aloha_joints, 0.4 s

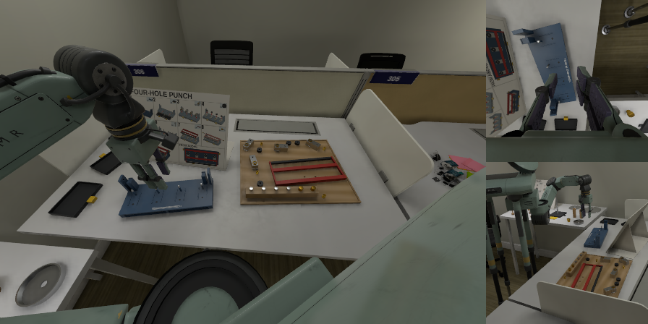R joints -76 111 62 126 -123 -99 -113, 550 33 207, 0 0 -100, -83 56 0, 34. Torso joints 566. Base. Head -28 48. Camera 226 -37 544, 59 -31 -74, -47 -88 0
[-1.333, 1.931, 1.074, 2.193, -2.155, -1.725, -1.975, 0.29, 0.566, 0.000, 0.000, 0.000, -0.488, 0.838]

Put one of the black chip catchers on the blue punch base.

[-1.371, 1.843, 1.209, 2.048, -1.981, -1.747, -1.738, 0.29, 0.566, 0.000, 0.000, 0.000, -0.488, 0.838]
